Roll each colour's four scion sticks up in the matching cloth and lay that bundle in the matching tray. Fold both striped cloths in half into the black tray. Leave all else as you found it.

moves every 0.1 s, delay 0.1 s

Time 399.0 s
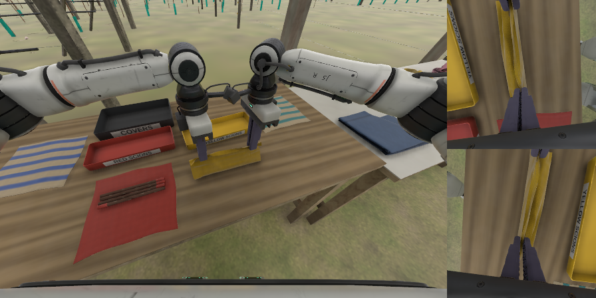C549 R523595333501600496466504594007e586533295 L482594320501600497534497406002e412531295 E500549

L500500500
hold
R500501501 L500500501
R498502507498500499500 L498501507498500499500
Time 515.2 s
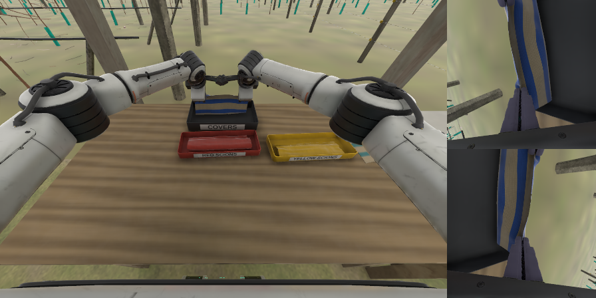C549 R519593407500574567500433574002e561539300 L475593407499574567500567426001e434537299 E500549

R501513485494500500500 L500513485495500500500
R500518484494500500500 L500518484494500500500
R500517485494500500500 L499517485493500500500
R501516485493500500500 L499516485493500500500
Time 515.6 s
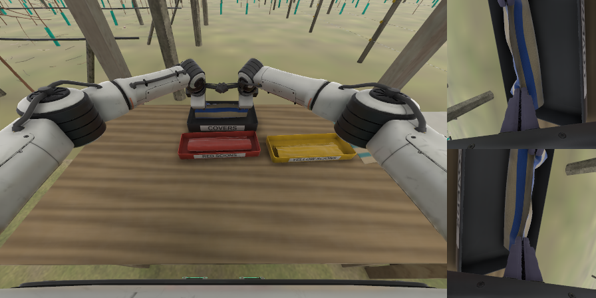C549 R519601400499581559500441581002e564541300 L475601400500581559500559419001e431540299 E500549

R500515486493500500500 L500516485493500500500
R500516486493500500500 L500516486493500500500
R500515487493500500500 L500515488493500501500
R501514488493500500500 L500514489493500501500
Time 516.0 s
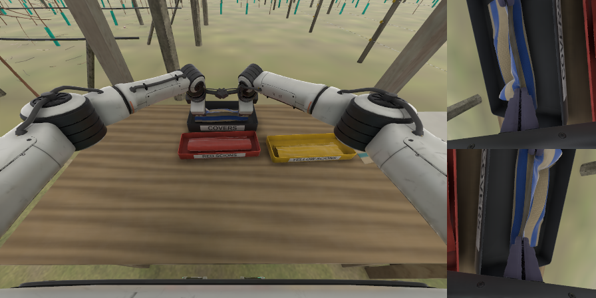C549 R519607395499586552500448586002e564543300 L475607394500586551500551414001e431542299 E500549

R500513490493500500500 L500513490494499500500
R500512492494500500500 L499512491494499500500
R500511494495501499500 L499511493494500500500
R501509495495501499500 L500509495495500500500
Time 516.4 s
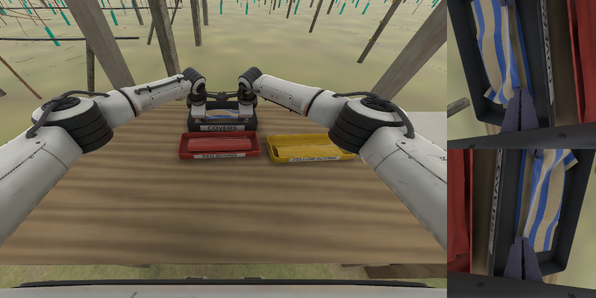C549 R519613391499590544500456590002e561545300 L475613390500590543501543410001e434544299 E500549

R501506496496500500500 L500505497497500500500
L500502499
R500500500500500500500
hold
